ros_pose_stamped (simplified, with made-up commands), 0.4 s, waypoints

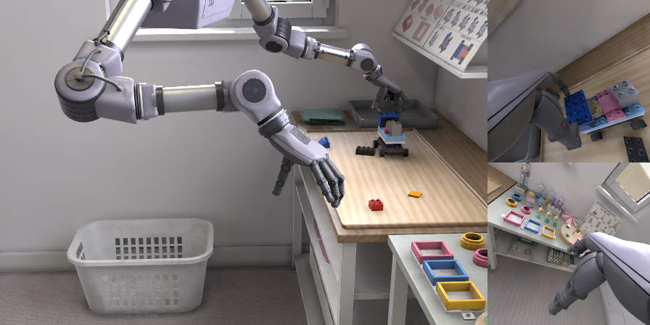R 397 -405 254, 0 0 -100, 100 0 0, 96, tips 15 -12 123, 26 105 124, 5 106 125, -16 106 122, -40 102 103. L 447 674 131, 0 -3 -100, -88 -47 1, 36, tips 15 -11 113, 24 -79 113, 5 -45 63, -12 -43 56, -28 -40 51. Base. Camera 640 -1540 732, -29 90 -34, 95 31 -1
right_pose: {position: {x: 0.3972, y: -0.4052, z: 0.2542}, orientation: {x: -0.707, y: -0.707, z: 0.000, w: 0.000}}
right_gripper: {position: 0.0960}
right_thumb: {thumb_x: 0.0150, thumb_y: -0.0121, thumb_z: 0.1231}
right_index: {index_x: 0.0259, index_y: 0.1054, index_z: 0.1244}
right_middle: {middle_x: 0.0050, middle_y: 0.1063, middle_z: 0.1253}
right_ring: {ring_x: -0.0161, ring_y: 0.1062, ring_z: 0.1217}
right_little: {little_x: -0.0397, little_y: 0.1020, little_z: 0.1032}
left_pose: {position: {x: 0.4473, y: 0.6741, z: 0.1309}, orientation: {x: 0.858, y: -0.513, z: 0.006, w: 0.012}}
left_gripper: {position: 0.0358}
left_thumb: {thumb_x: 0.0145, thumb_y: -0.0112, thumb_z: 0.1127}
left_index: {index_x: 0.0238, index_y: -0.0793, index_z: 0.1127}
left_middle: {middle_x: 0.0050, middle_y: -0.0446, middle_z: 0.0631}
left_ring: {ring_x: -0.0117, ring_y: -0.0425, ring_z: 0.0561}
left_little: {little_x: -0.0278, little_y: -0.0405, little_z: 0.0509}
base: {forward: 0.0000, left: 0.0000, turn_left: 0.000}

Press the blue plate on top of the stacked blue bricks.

right_pose: {position: {x: 0.3969, y: -0.4063, z: 0.2545}, orientation: {x: -0.707, y: -0.707, z: 0.000, w: 0.000}}
right_thumb: {thumb_x: 0.0150, thumb_y: -0.0120, thumb_z: 0.1231}
left_pose: {position: {x: 0.4402, y: 0.6644, z: 0.1053}, orientation: {x: 0.860, y: -0.510, z: 0.002, w: 0.019}}
left_gripper: {position: 0.0206}
left_thumb: {thumb_x: 0.0166, thumb_y: -0.0341, thumb_z: 0.1081}
left_index: {index_x: 0.0218, index_y: -0.0596, index_z: 0.1063}
left_middle: {middle_x: 0.0050, middle_y: -0.0446, middle_z: 0.0636}
left_ring: {ring_x: -0.0117, ring_y: -0.0426, ring_z: 0.0560}
left_little: {little_x: -0.0276, little_y: -0.0406, little_z: 0.0508}
base: {forward: 0.0001, left: 0.0000, turn_left: 0.000}
